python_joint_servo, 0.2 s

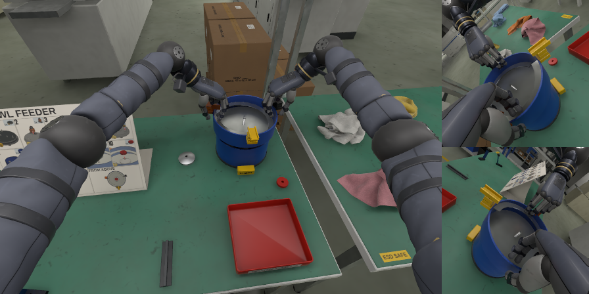R joints 73 31 -50 47 93 -92 -74, 649 -255 1010, -1 0 -100, 8 100 0, 20, tips 15 29 125, 24 65 126, 7 64 126, -10 40 66, -21 39 59. L joints 81 2 -68 38 97 -74 -58, 655 -44 1011, 1 0 -100, -2 100 0, 20, tips 15 -29 125, 23 -64 126, 6 -64 126, -10 -40 67, -21 -39 60. Torso joints 730. Base. Head -6 48. Camera 129 -9 1440, 67 -7 -74, -11 -99 0
right.servo_j([1.270, 0.541, -0.865, 0.818, 1.628, -1.612, -1.288])
right.gripper.move(0.020)
right.move_thumb(0.015, 0.029, 0.125)
right.move_index(0.024, 0.065, 0.126)
right.move_middle(0.007, 0.064, 0.126)
right.move_ring(-0.010, 0.040, 0.066)
right.move_little(-0.021, 0.039, 0.059)
left.servo_j([1.406, 0.028, -1.181, 0.664, 1.697, -1.298, -1.016])
left.gripper.move(0.020)
left.move_thumb(0.015, -0.029, 0.125)
left.move_index(0.023, -0.064, 0.126)
left.move_middle(0.006, -0.064, 0.126)
left.move_ring(-0.010, -0.040, 0.067)
left.move_little(-0.021, -0.039, 0.060)
torso.move(0.730)
base.move(0.000, 0.000, 0.000)
head.move(-0.112, 0.836)

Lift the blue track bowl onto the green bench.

right.servo_j([1.270, 0.541, -0.864, 0.819, 1.628, -1.612, -1.287])
right.gripper.move(0.011)
right.move_thumb(0.015, 0.035, 0.125)
right.move_index(0.024, 0.059, 0.126)
right.move_middle(0.007, 0.058, 0.126)
right.move_little(-0.021, 0.039, 0.060)
left.gripper.move(0.011)
left.move_thumb(0.015, -0.035, 0.125)
left.move_index(0.023, -0.058, 0.126)
left.move_middle(0.006, -0.058, 0.126)
head.move(-0.113, 0.838)
